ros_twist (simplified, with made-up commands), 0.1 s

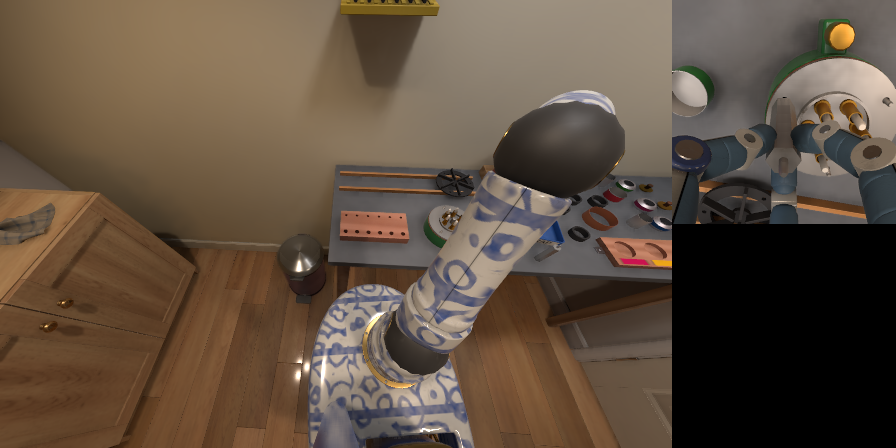R 388 -315 144, 0 0 -100, 39 92 0, 12, tips 0 -14 146, 12 7 146, -13 8 146. Base. Camera 11 147 671, 56 -3 -83, -5 -100 0

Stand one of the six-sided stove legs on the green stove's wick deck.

twist: {linear: {x: 0.002, y: 0.000, z: -0.020}, angular: {x: 0.00, y: 0.00, z: 0.00}}
gripper: {position: 0.018}
thumb: {thumb_x: 0.000, thumb_y: 0.000, thumb_z: 0.000}
index: {index_x: 0.000, index_y: 0.000, index_z: 0.000}
middle: {middle_x: 0.000, middle_y: 0.000, middle_z: 0.000}
cmd_vel: {linear: {x: 0.000, y: 0.000}, angular: {z: 0.00}}
